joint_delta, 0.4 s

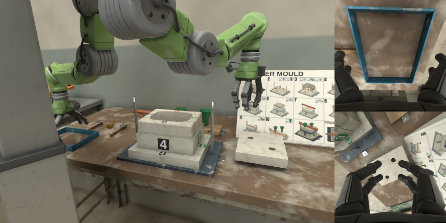R joints -6 -1 50 60 126 140 130, 527 -148 172, 0 0 -100, 100 4 0, 37, tips 19 -26 146, 18 26 146, -18 26 146, -18 -26 147. L joints 103 -56 57 85 33 -105 -39, 35 395 40, 0 0 -100, -86 -51 0, 126, tips 18 98 129, 18 -99 131, -18 -98 132, -18 98 131. Torso joints 822. Base. Camera -123 -538 371, 58 76 -29, 79 -61 -4

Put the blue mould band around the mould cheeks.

R500500500500500500500499t500500500i500499500m500500500r500500500 L500531465468478549478500t500485512i500514508m500513508r500487508 B500500500
